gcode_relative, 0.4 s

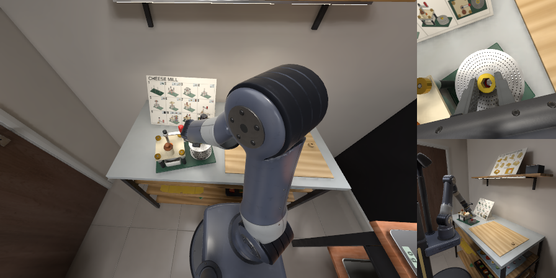R 452 213 118, 50 -4 -86, -9 -100 0, 28. Base. Camera 16 156 680, 62 2 -78, 3 -100 0

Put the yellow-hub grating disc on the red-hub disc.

G91 G1 X-0.3 Y-1.4 Z-5.4 A0.0 B0.0 C0.5 S0.8
